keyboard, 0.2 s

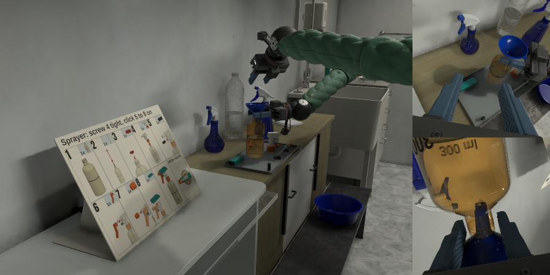R 188 355 1576, -96 2 -28, 28 1 -96, 40. L 179 192 1373, -25 64 72, 94 0 33, 46. Base. Camera 535, 0 28 96, 100 0 0

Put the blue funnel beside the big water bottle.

R> a1 r7
